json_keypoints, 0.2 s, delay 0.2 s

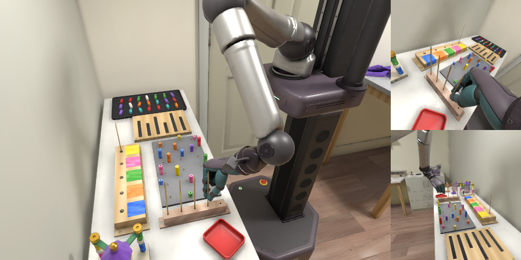R 457 283 75, 32 13 -94, 39 -92 0, 0, tips 15 38 125, 17 52 126, 6 44 69, -9 40 62, -21 39 56. Base. Camera 614 699 611, -23 -78 -59, -96 29 -1
{"arm": {"points": [418.6, 267.5, 187.6, 452.6, 292.4, 74.8, 460.4, 273.9, 74.9], "thumb": [15.0, 37.8, 124.8], "index": [16.5, 51.6, 125.7], "middle": [6.4, 43.8, 69.3], "ring": [-9.5, 40.2, 62.0], "little": [-20.9, 39.5, 55.9]}, "base": [0.0, 0.0, 0.000]}

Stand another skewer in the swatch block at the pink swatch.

{"arm": {"points": [418.9, 266.9, 191.1, 452.9, 291.7, 78.3, 460.7, 273.2, 78.4], "thumb": [15.9, 44.8, 122.9], "index": [17.5, 45.4, 123.9], "middle": [6.4, 43.8, 68.7], "ring": [-10.0, 40.7, 61.3], "little": [-20.7, 39.9, 55.4]}, "base": [-0.1, 0.0, 0.000]}
